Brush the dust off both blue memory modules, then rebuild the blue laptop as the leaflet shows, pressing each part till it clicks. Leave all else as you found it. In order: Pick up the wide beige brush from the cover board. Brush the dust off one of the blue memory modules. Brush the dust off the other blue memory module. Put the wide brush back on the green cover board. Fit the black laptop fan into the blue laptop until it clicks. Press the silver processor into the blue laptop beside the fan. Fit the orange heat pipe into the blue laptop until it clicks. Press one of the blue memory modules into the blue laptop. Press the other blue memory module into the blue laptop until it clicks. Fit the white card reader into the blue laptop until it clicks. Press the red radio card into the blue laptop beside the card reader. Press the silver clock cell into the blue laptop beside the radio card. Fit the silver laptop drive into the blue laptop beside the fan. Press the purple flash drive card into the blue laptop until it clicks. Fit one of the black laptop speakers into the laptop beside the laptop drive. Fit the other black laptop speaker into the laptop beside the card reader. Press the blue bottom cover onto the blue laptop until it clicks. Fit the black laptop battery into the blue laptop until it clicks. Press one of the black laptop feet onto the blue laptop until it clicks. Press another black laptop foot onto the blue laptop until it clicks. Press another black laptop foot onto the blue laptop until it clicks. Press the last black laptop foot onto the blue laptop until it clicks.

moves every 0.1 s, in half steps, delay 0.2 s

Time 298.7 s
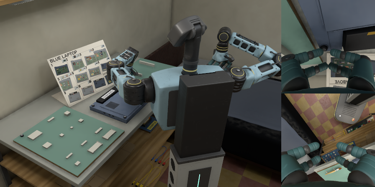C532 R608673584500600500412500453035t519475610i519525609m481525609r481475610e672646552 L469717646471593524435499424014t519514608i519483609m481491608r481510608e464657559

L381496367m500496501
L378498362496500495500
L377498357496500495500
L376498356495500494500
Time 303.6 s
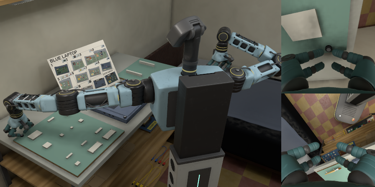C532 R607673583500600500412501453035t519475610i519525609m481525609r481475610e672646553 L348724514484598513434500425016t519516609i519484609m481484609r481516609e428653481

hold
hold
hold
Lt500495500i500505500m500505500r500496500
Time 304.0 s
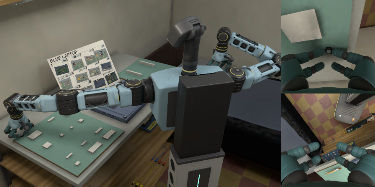C532 R607673583500600500412501453035t519475610i519525609m481525609r481475610e672646553 L348724514484598514434500425015t519516609i519484609m481484609r481516609e428653481

hold
Lt500495500m500505500r500496500
Lt500495500i500505500m500505500r500496500
Lt500500501i500500501m500505500r500496500
Lt500501500m500505500r500496501
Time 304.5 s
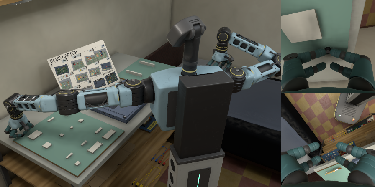C532 R607673583500600500412501453035t519475610i519525609m481525609r481475610e672646553 L349724514484598513434500425006t519510609i519488609m481489609r481512608e428653481

Lm500505500r500496500
Lr500495500
Lt500498499i500502498m500501499r500499499
Lt500497498i500505497m500503497r500497497
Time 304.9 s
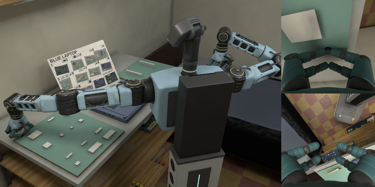C532 R607673583500600500412501453035t519475610i519525609m481525609r481475610e672646553 L349724514485598513434500425007t519511609i519488609m481494610r481507609e428653481

Lt500497498
hold
Lt500497498i500505497m500503497r500497497
Lt500496498i500506497m500504497r500496497
hold
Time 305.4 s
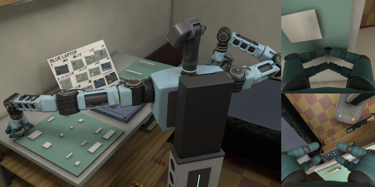C532 R607673583500600500412501453035t519475610i519525609m481525609r481475610e672646553 L349724514485598513434500425005t519511609i519489609m481494608r481507608e428653481

Lt500495497i500507496m500505497r500495497
hold
L502498499i500508495m500506496r500494496
L502488499
L504476502
L517458510
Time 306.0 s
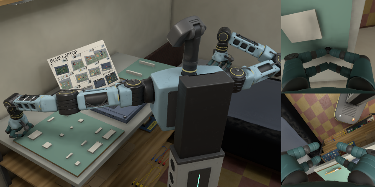C532 R608673583500600500412501453035t519475610i519525609m481525609r481475610e672646553 L349724514485598513434500425005t519510609i519489609m481495608r481506608e428653481

L537446519
L569446541
L599456558
L625470576
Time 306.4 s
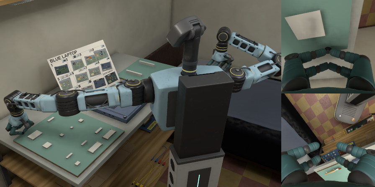C532 R607673583501600500412501453035t519475610i519525609m481525609r481475610e672646553 L351719516485598513434500425005t519510609i519489609m481495608r481506608e429652476

L641484587e523494445
L650492592e520498460
L654496594e512500476
L657498594e504500492
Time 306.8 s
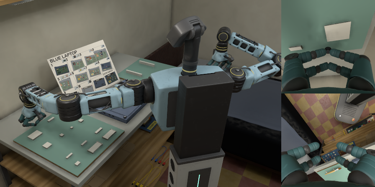C532 R608673583501600500412501453035t519475610i519525609m481525609r481475610e672646553 L371714529484598513434499425005t519510609i519489609m481495608r481506608e433651467

L657498594e496500505
L657500594e490500520
L657500594e484502535
L657502594
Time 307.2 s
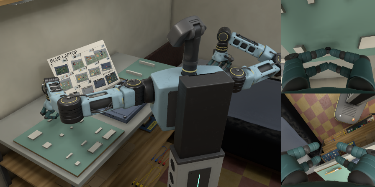C532 R608673583501600500412501453035t519475610i519525609m481525609r481475610e672646553 L394714543483598513434499425005t519510609i519489609m481495608r481506608e433651466

L657500594
L657500594
L657500594
L658502593500500497500
